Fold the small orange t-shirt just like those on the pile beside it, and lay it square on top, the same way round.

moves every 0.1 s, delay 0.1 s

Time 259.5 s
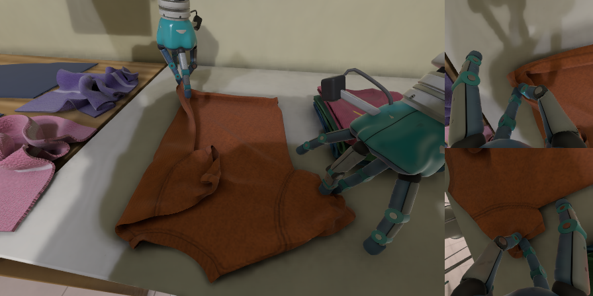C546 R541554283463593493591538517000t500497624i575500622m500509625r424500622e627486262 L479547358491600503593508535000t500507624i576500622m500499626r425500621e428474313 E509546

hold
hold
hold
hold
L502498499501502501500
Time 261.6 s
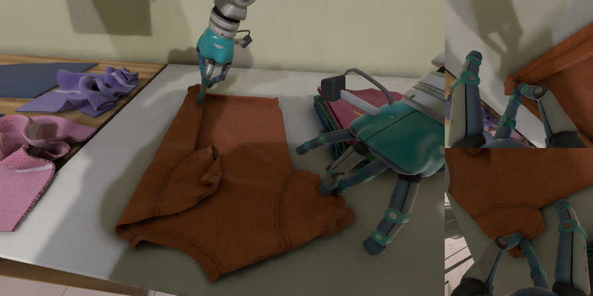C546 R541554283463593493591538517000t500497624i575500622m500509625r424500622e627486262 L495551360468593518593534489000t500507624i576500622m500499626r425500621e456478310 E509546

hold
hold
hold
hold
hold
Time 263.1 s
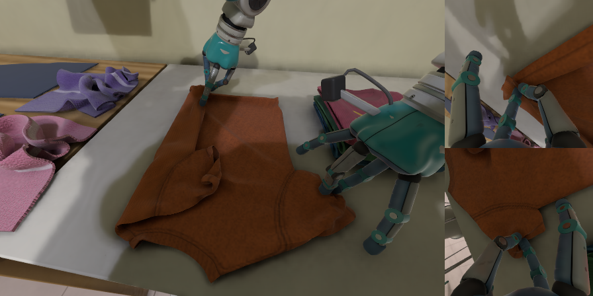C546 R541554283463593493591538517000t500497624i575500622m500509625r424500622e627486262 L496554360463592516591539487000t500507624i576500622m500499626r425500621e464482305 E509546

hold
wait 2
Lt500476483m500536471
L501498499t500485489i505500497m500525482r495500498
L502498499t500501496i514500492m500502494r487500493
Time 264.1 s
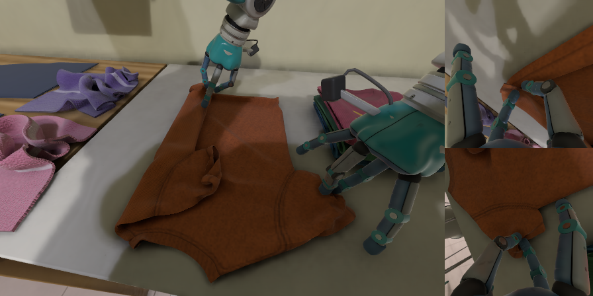C546 R541554283463593493591538517000t500497624i575500622m500509625r424500622e627486262 L498554360462591516591540487016t500518623i589500615m500488624r409500613e468483304 E509546

Lt500501500i505500495m500496500
Lt500499500m500501501
hold
hold
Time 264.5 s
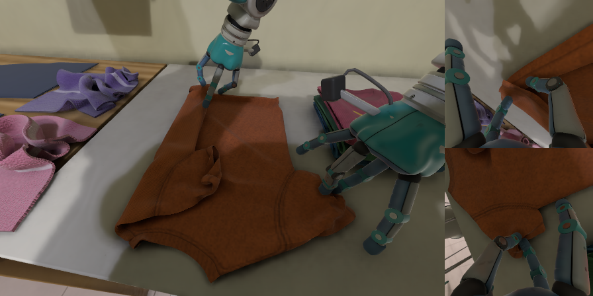C546 R541554283463593493591538517000t500497624i575500622m500509625r424500622e627486262 L498554359462591516591540487033t500523623i595500609m500477623r404500609e468483303 E509546

Li500500501
hold
Li500500501
hold
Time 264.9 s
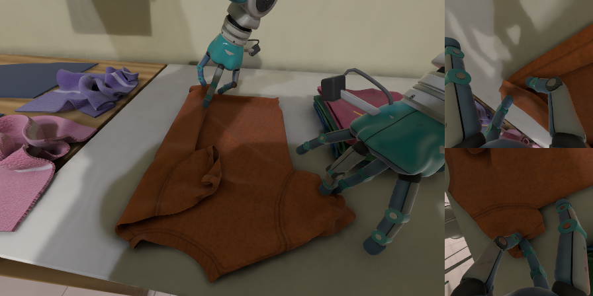C546 R541554283463593493591538517000t500497624i575500622m500509625r424500622e627486262 L498554359462591516591540487032t500523623i596500609m500478623r404500608e468483303 E509546

hold
Li501500499
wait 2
L502491497
L505484495
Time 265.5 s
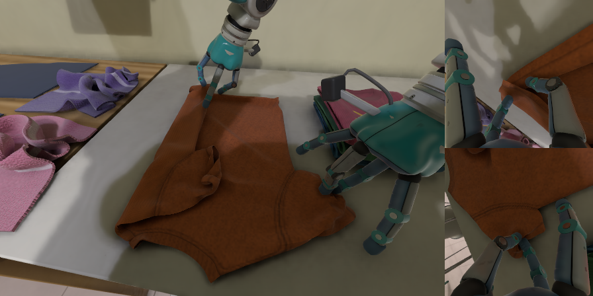C546 R541554283463593493591538517000t500497624i575500622m500509625r424500622e627486262 L498554359462591516591540486032t500523623i595500610m500478623r404500608e468483303 E509546

L505480494
L503480492499499499500
L498481491498499496500
L494482488498500493500
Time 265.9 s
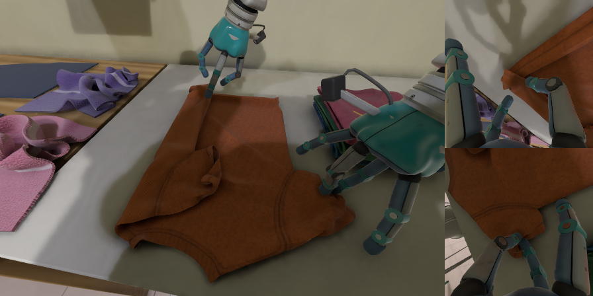C546 R541554283463593493591538517000t500497624i575500622m500509625r424500622e627486262 L500546356464592515591538487032t500523623i595500610m500478623r404500608e465477306 E509546

L490482484498500491500
L487483481497500490500
L485487480497500490500
L484490480496500491500
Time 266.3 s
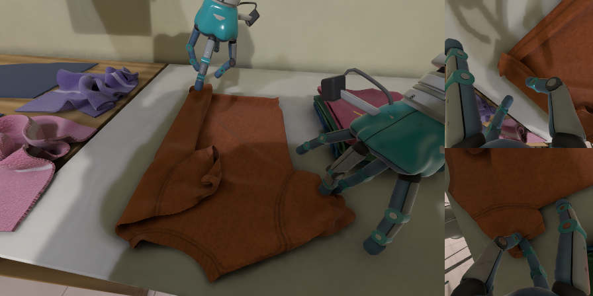C546 R541554283463593493591538517000t500497624i575500622m500509625r424500622e627486262 L496539350477597512596525485032t500523623i595500610m500478623r404500608e447469313 E509546

L482492481496500492500
L480494483496500492500
L478495483496500493500
L477495485496500494500
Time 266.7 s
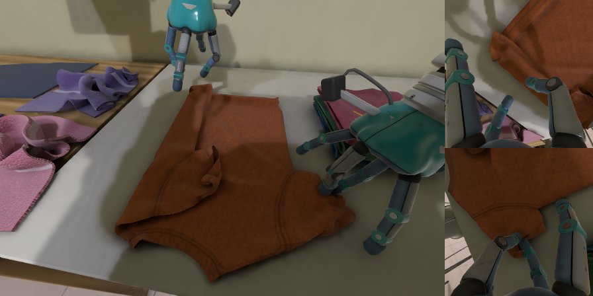C546 R541554283463593493591538517000t500497624i575500622m500509625r424500622e627486262 L487536342489599506598512484032t500523623i595500610m500478623r404500608e429467314 E509546

L477496486497500495500
L477498487497500495500
L479498489497500495500
L482498491498500496500
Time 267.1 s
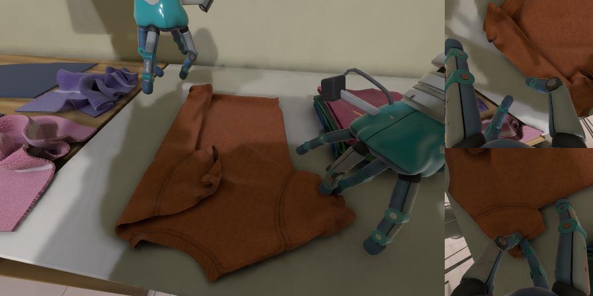C546 R541554283463593493591538517000t500497624i575500622m500509625r424500622e627486262 L477535336497600501599503484032t500523623i595500610m500478623r404500608e414466312 E509546

L490498495499500498500
L497499498
hold
hold
Lm500499500
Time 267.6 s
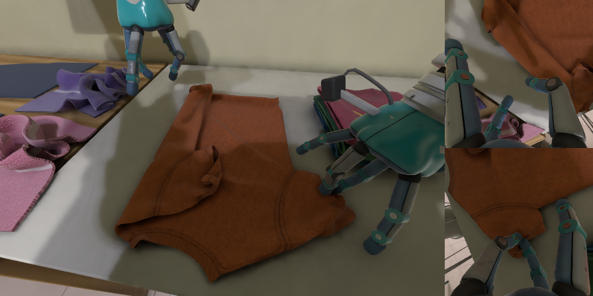C546 R541554283463593493591538517000t500497624i575500622m500509625r424500622e627486262 L474535335500600500599500484032t500523623i595500610m500478623r404500608e407466310 E509546

Lt500507503i499500501m500493503r503500503
Lt500523505i491500506m500477505r510500508
Lt500538503i483500511m500461503r518500513
Lt500538498i481500511m500458498r520500512
Lt500529495i486500507m500469495r515500508
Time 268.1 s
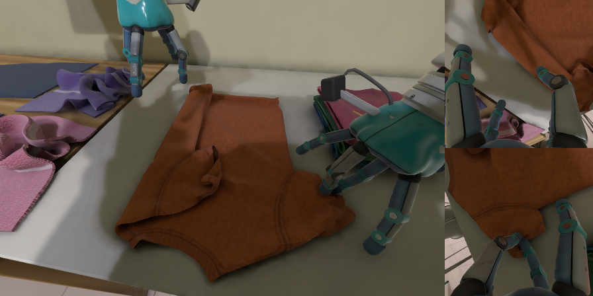C546 R541554283463593493591538517000t500497624i575500622m500509625r424500622e627486262 L474535335500600500599500484088t500552628i584500618m500450628r415500617e408466310 E509546

Lt500515496i492500504
hold
Lm500498499
L500499498t500496500i495500501m500503500r505500501
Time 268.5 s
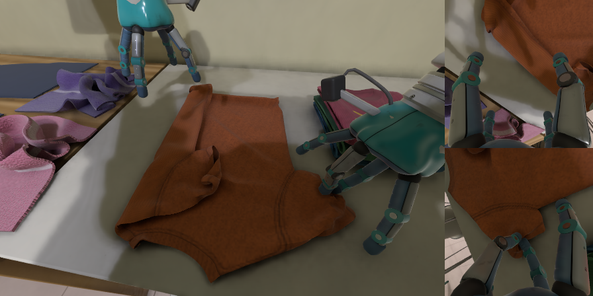C546 R541554283463593493591538517000t500497624i575500622m500509625r424500622e627486262 L474535335500600500599500484126t500573623i573500623m500428623r426500623e408466310 E509546

L500499495500497500500t500488500i487500500m500512500r513500500
L501499491500494500500
L502500488500493500500t500491499i490500499m500510499r511500499
L502501487500492500500t500494499i490500499m500510499r511500499
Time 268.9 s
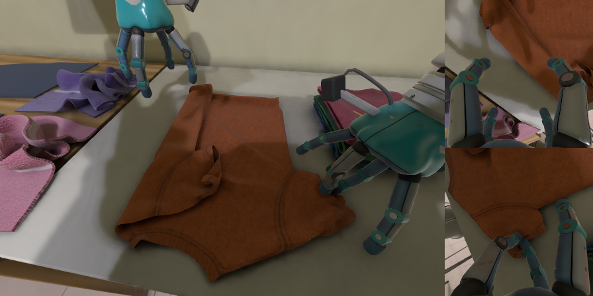C546 R541554283463593493591538517000t500497624i575500622m500509625r424500622e627486262 L474535332500600500599500490109t500562624i561500624m500439624r439500623e407466310 E509546

L502501487500491500500t500494500i489500500m500511500r512500500
L502501486500491500500t500494500i488500500m500512500r513500500
L503501485500490500500t500494500i488500500m500512500r513500500
L503502485500490500500t500493500i488500500m500512500r513500500
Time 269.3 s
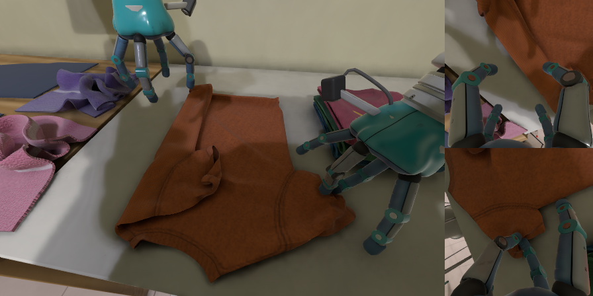C546 R541554283463593493591538517000t500497624i575500622m500509625r424500622e627486262 L475536327500600499600500503089t500554623i549500623m500451623r452500623e407466310 E509546

L503503485501489500500t500492500i488500500m500512500r512500500
L504503484501489500500t500491500i490500500m500510500r505500500
L504504483500489500500t500491500i495500500m500505500r505500500
L504504484500488500500t500488500i496500500m500504500
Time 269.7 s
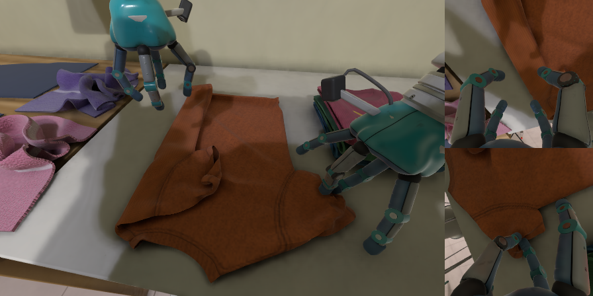C546 R541554283463593493591538517000t500497624i575500622m500509625r424500622e627486262 L477538320500600500598500520067t500544623i536500623m500464623r464500623e407467310 E509546

L503504484500487500500t500498499i495500499m500505499r505500499
L504505483500487500500t500491498i483500496m500517496r516500496
L504505483500489500500t500498500i499500500m500501500r501500500
L504506483500490500500t500490498i490500497m500510497r509500497
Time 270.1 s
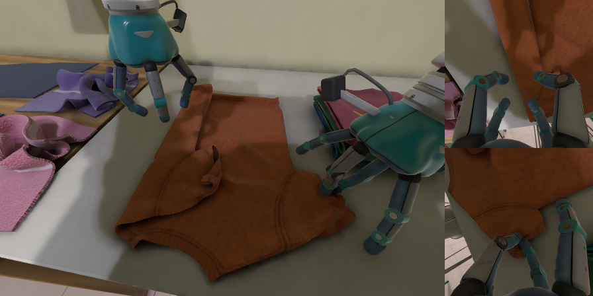C546 R541554283463593493591538517000t500497624i575500622m500509625r424500622e627486262 L478540313500600500592500538048t500535622i526500622m500473622r473500621e408470310 E509546

L504508483500492500500t500499501i508500502m500493502r493500502
L504510482500494500500
L503511481501496500500i508500502m500492502
L503512481501496500500
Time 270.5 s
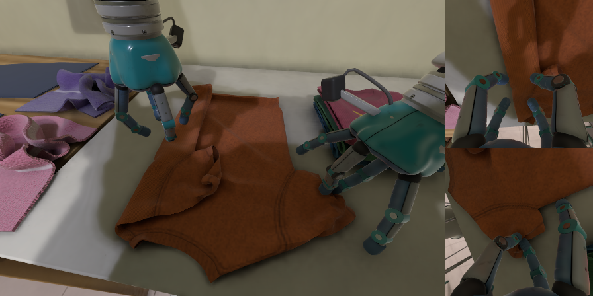C546 R541554283463593493591538517000t500497624i575500622m500509625r424500622e627486262 L480545305500600500588500548050t500533623i531500623m500470623r469500623e409473310 E509546

L504512483500495500500
L504512484500495500500
L505511487500496500500
L506509490500496500500e509507501
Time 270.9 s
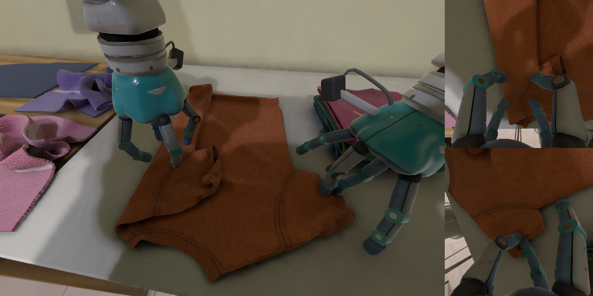C546 R541554283463593493591538517000t500497624i575500622m500509625r424500622e627486262 L481551298500600500584500554053t500533623i533500623m500467623r467500623e412478311 E509546

L508506493500496500500
L510504496
L511503497500499500500
L512501497
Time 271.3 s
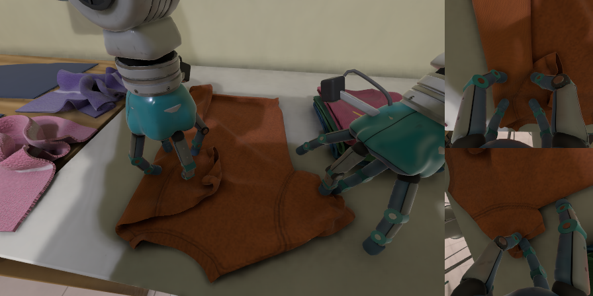C546 R541554283463593493591538517000t500497624i575500622m500509625r424500622e627487262 L485554296500600500581500558053t500533623i533500623m500467623r467500623e416481311 E509546

L514501498
L515501498
L514501498
L513500497
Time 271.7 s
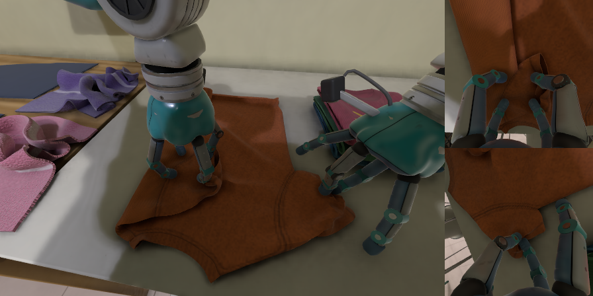C546 R541554283463593493591538517000t500497624i575500622m500509625r424500622e627487262 L491555295500600499581500558053t500533623i533500623m500467623r467500623e422483312 E509546

L512500497
L512501498
L512501498
L511500498
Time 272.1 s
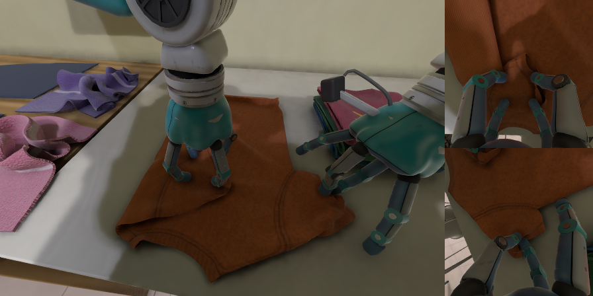C546 R541554283463593493591538517000t500497624i575500622m500509625r424500622e627487262 L497556294500600499581500558053t500533623i533500623m500467623r467500623e428485312 E509546

L510500498
L510500498
L510500498
L508500498
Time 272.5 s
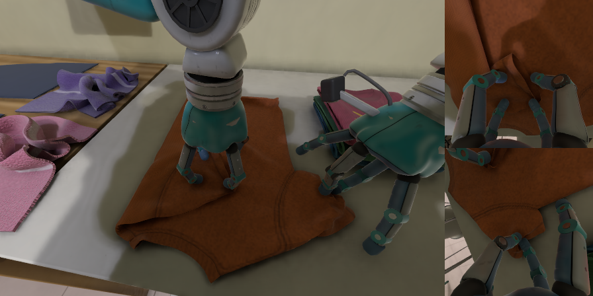C546 R541554283463593493591538517000t500497624i575500622m500509625r424500622e627487262 L501556293500600499581500558053t500533623i533500623m500467623r467500623e433486312 E509546

L505500498
hold
hold
hold
L499493499
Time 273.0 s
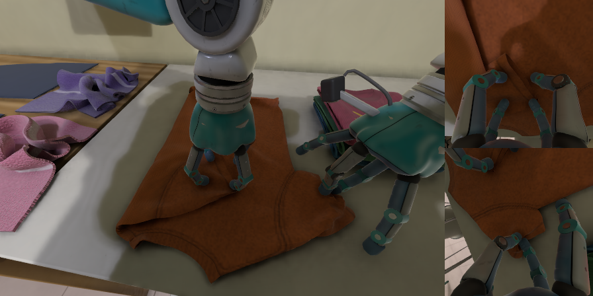C546 R541554283463593493591538517000t500497624i575500622m500509625r424500622e627487262 L503557293500600499581500558053t500533623i533500623m500467623r467500623e435487311 E509546

L499487500
L499484501
L498484501
L497485502
